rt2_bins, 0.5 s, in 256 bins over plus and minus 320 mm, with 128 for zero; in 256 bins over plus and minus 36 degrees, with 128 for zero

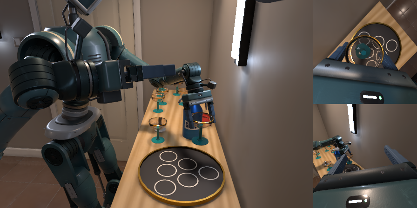R 418 -396 481, 68 73 -7, 71 -64 28, 110. L 538 -35 201, 27 -35 -90, -80 -61 -1, 91. Base. Camera 517 -821 588, -19 91 -37, 98 20 -1

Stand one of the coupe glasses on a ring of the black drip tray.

0 128 128 128 128 128 128 0 147 108 104 128 129 111 60 128 128 128
